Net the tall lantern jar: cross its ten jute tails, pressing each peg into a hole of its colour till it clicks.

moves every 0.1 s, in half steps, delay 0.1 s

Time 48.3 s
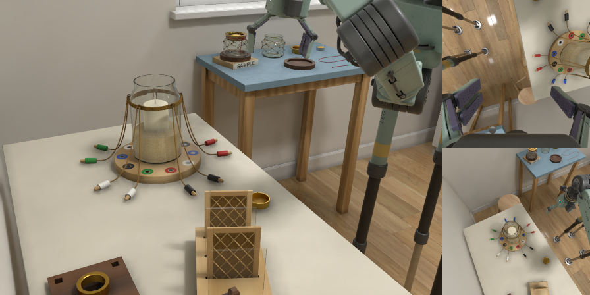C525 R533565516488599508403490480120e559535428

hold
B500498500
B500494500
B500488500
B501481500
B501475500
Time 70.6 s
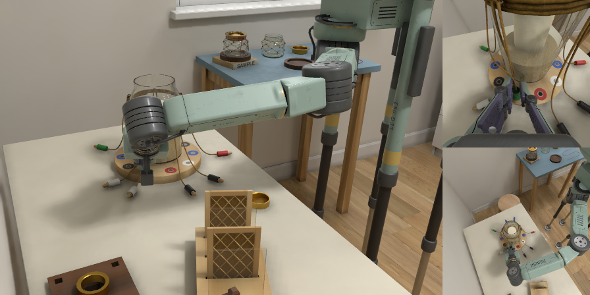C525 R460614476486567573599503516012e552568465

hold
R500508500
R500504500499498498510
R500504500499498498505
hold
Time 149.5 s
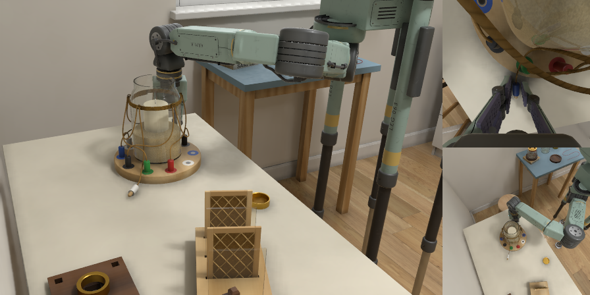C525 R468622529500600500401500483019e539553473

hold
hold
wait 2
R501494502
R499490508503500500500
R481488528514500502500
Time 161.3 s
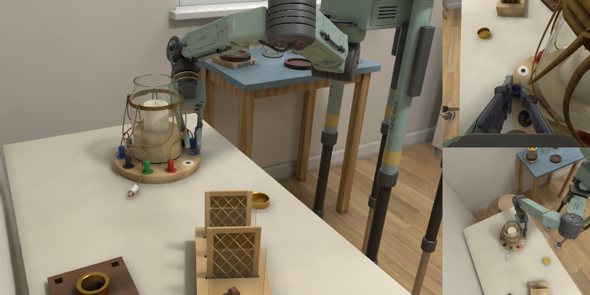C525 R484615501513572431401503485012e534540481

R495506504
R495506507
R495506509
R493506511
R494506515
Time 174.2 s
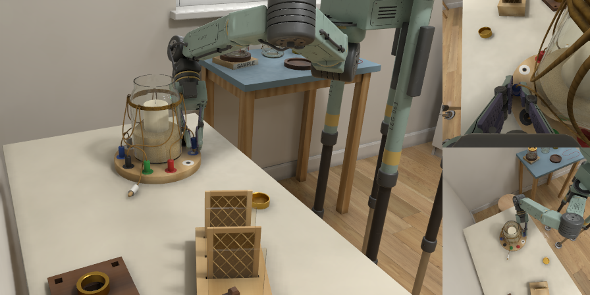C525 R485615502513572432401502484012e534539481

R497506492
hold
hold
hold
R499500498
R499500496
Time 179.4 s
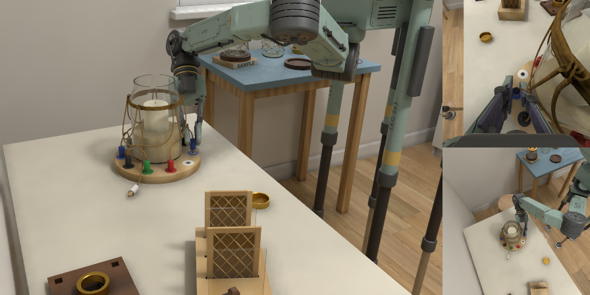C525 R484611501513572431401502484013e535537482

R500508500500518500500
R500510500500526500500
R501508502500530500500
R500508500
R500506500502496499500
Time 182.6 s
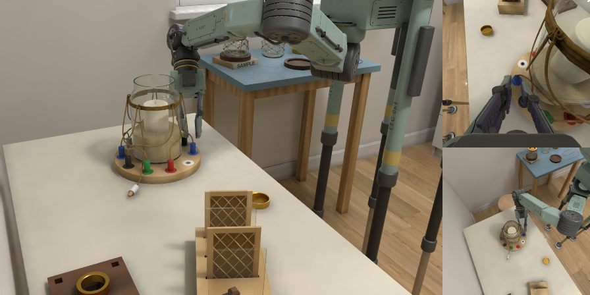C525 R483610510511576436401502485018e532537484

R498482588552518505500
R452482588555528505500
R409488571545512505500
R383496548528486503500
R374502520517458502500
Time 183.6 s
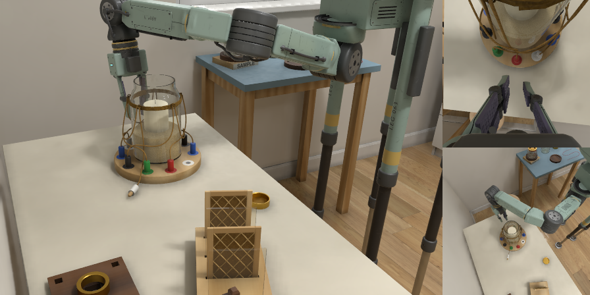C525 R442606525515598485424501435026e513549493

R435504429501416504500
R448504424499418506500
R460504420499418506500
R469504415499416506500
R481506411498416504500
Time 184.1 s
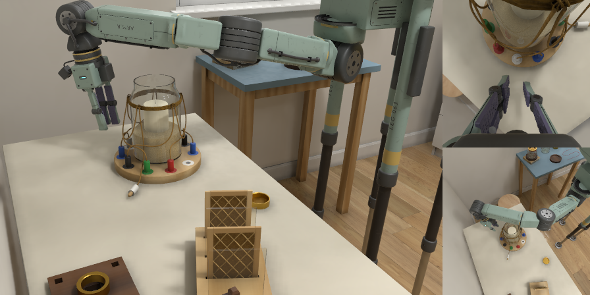C525 R429606506518598499489501401026e508554497

R491504413498420504500
R502502412497418505500
R515504412497420505500
R528506412495420504500
R541506412495418504500
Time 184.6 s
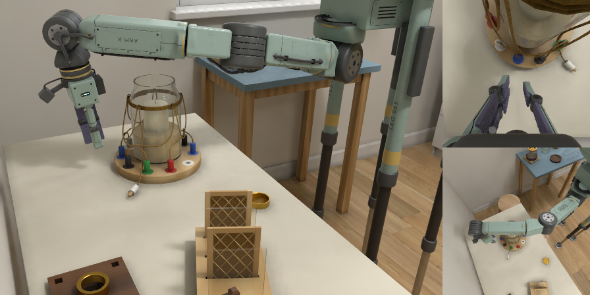C525 R430607486512599508552500414026e511555493

R560506415492418506500
R577510420491424507500
R584518439489436509500
R578528464488450507500
R560528483488464504500
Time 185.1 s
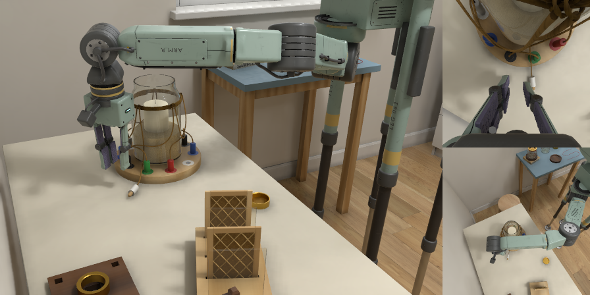C525 R448611467501600504593501464026e534552476

R541520494491478502500
R522510498496490501500
R507504499
hold
hold
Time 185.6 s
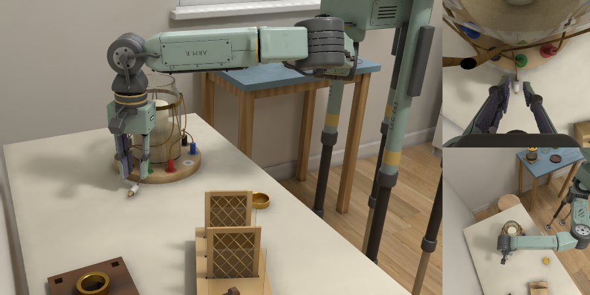C525 R455614465499600499597501477026e546548471

hold
hold
hold
R498498501
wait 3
R502514499502498499500
R502526499
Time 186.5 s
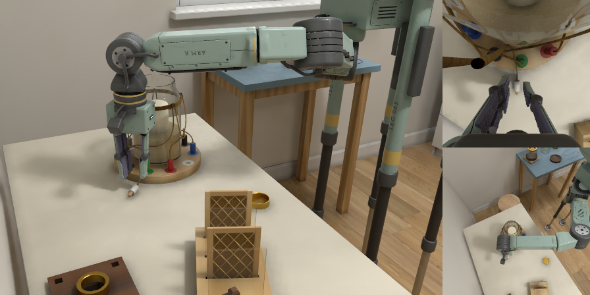C525 R455614466499600499597501477026e546549471

R502532499502498499500
R502530499
R500522500
R500514500
R500506500
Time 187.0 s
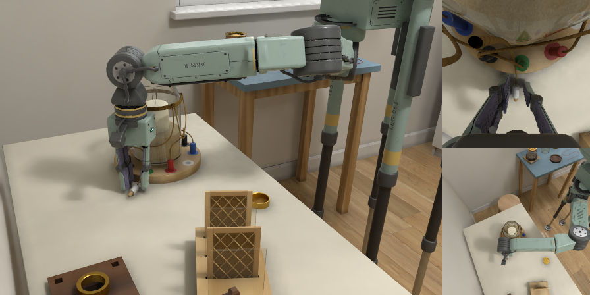C525 R455621465500600500598500478026e545552470

hold
hold
R500500500500500500486
hold
hold
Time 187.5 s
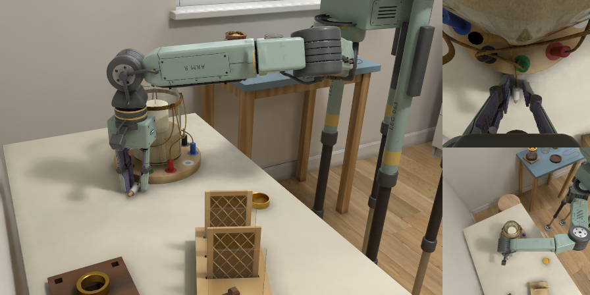C525 R455622465500600500598500478018e545552470

hold
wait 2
R499496498
R499492496
R493490485493500501500
R485490468480500503500
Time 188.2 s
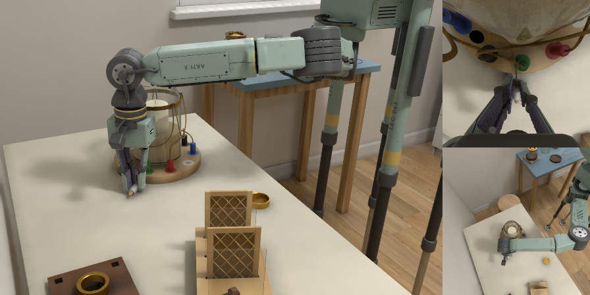C525 R455621465500600500598500478014e545552470

R480492455469500506500
R479494450466500509500
R481494456471500508500
R486496473479500506500
R491498482485500504500
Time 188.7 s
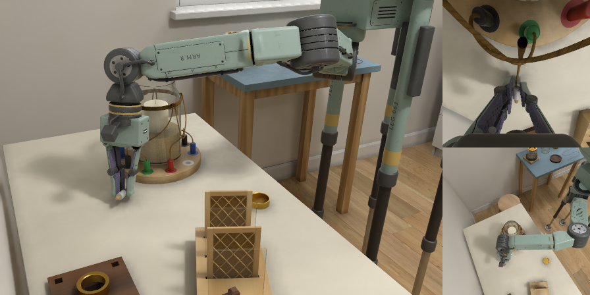C525 R451619454495597475598500478014e543547473

R495500487490500503500
R496502488491500502500
R494502489493500501500
R495500491496500501500
hold
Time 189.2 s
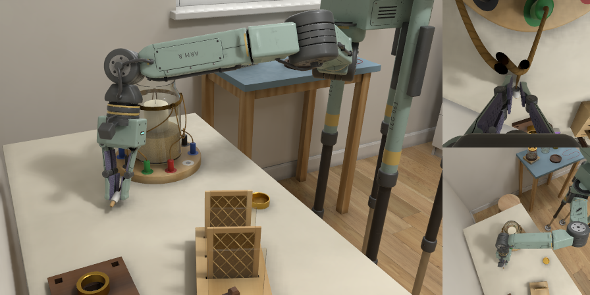C525 R449619451493594468598500478014e542546473

hold
hold
R516492508510500497493
R535482516525502493500
R558468526544502491500
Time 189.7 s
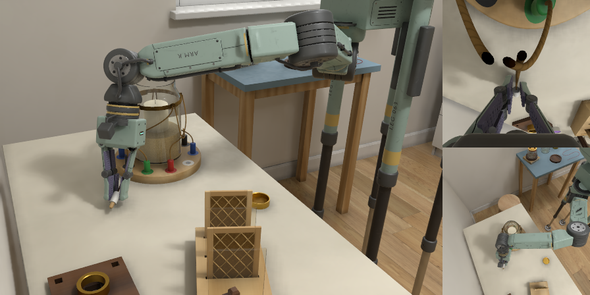C525 R451618451494596471598500478013e545546472

R574462536559502487500
R587458546569504484500
R592458555576506481500
R589466565580506478500
R581474571578506477500
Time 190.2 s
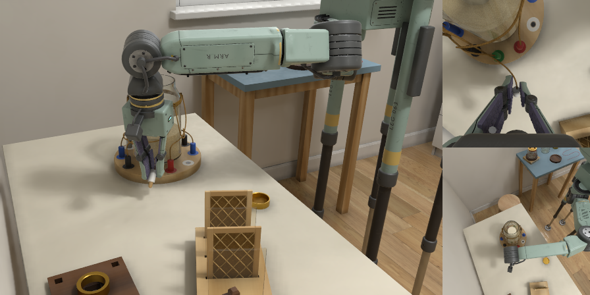C525 R471608462506597525597501475012e556552467

R566488575574506478500
R545498571564506481500
R522510564547506486500e489536496
R503518556533504490500
R494520538518502494500
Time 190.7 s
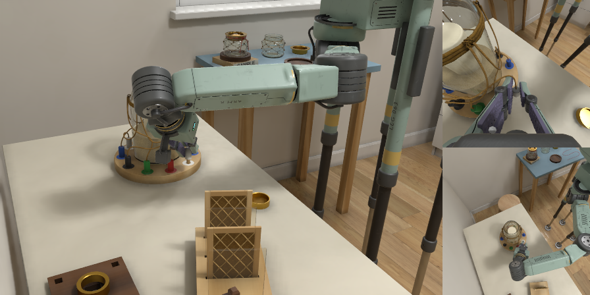C525 R483607480521568570596500471012e556564464

R493518523510500497500
R495510509504500499500
R498504504
hold
hold
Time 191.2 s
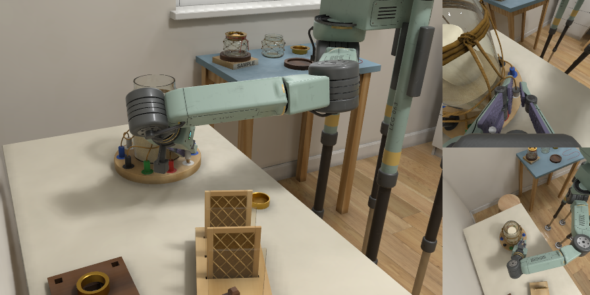C525 R482610484523563574595500470012e554567464

R499502506501500504500
R500506513501500507500
R502510516
R503510513
R501510504
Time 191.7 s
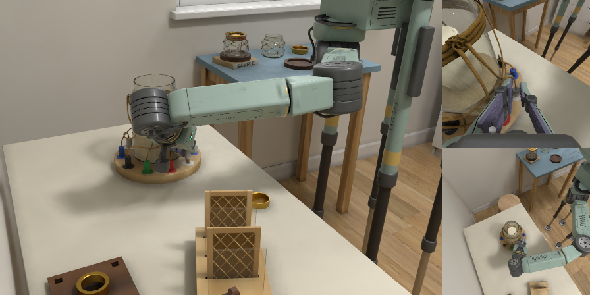C525 R482612487521564574595503470012e557567464

R499510496500498500500
R499514496500488500500
R499514498500478500500
R499512498500470500500
R500512500500474500500
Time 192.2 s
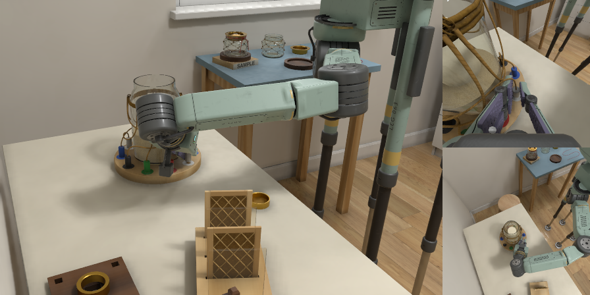C525 R482613487513563577598504480012e562568463

R500512500499494498500
R499512498499516498500
R497512500497526500500
R498514501497524500500
R500514500498506501500
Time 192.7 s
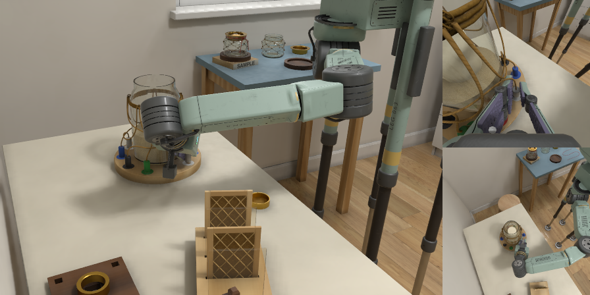C525 R482614487517563576597503476012e558569463

R500512500500486500500
R500508500500472500500
R500508500497474500500
R500510500497494500500
R500510500499514498500
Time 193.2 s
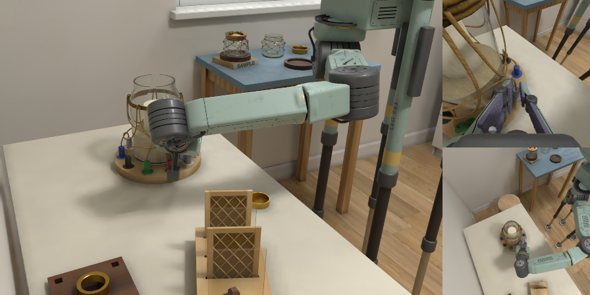C525 R482615487507563577599504487012e564569462

R499512498499526498500
R500512500500528500500
R500512500498520501500
hold
hold
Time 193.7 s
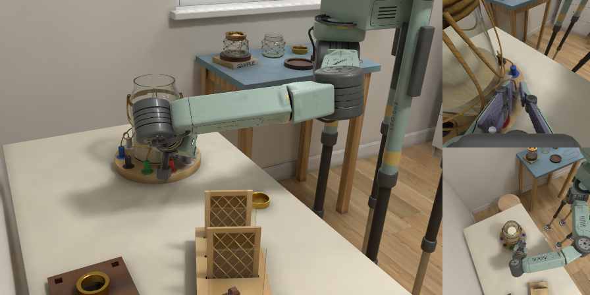C525 R482615487520563575596504471012e556570464

R500506500
R500504500499500498510
R500502500499500498505
R500502500
hold
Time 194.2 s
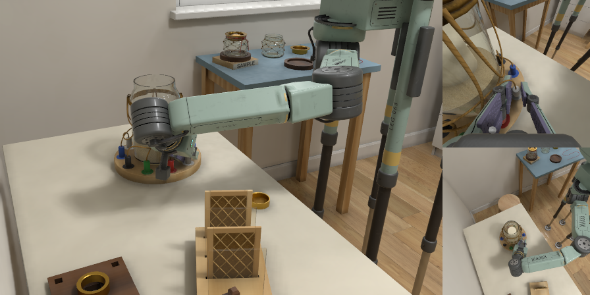C525 R482615486521563575595503470017e556570464

R499498498
R495486487
R491474472498500501500
R485464451493500501500
R486462437487500500500
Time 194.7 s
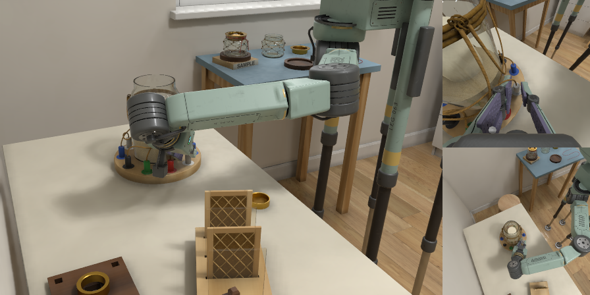C525 R481612482521564574595503470018e555568464

R501472430478500502500
R520484431471498505512
R521486443460492511500
R511482459448486518500
R501476472438480525500
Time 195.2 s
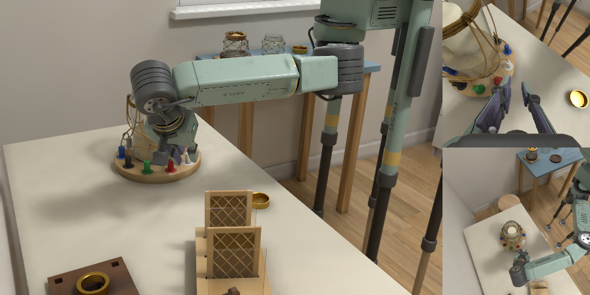C525 R482605465512585552597501475028e560555465

R497470474433478532500e605422511
R493458472433478537500e605460507
R490446467432480540500e595496502
R486430465434480542500e580508501
R483418462436480542500e563496506
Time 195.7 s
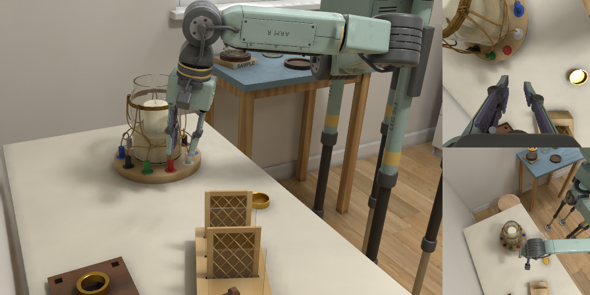C525 R481593458477597493597522487030e584546467

R482414464442484540500e545500505
R481422466452486533500e529498505
R483438475464490526500e517496505
R486456483475494517500e511488507
R494480489489498509500
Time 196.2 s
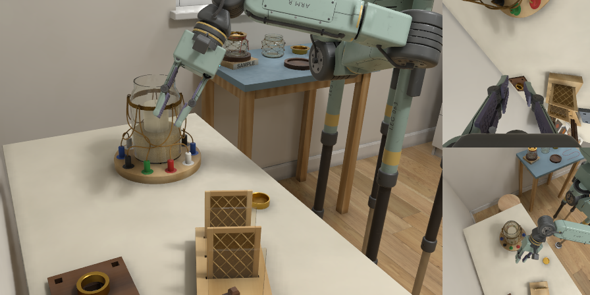C525 R476575451456578455589542485030e592544469

R498494494
hold
hold
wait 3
R500502500
hold
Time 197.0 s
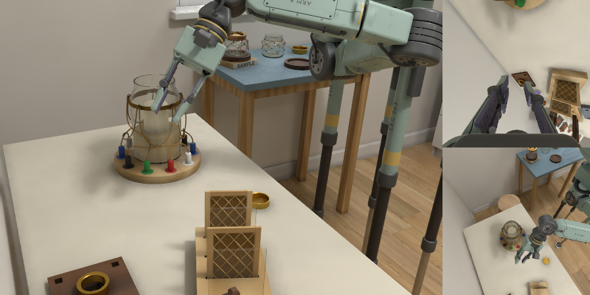C525 R476574450455576454589543485030e592544469

hold
hold
hold
hold
hold
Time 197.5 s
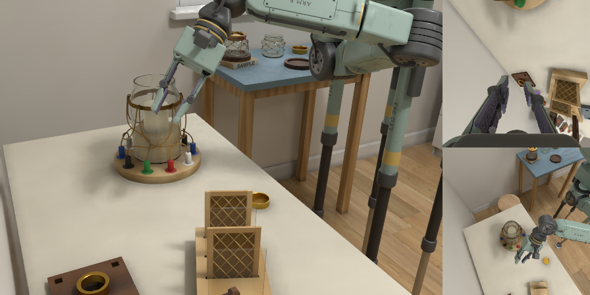C525 R476574450455576454589543485030e592544469

hold
hold
hold
hold
hold
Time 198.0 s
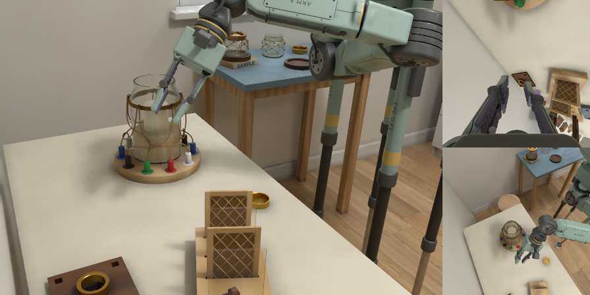C525 R476574450455576454589543485030e592544469

done
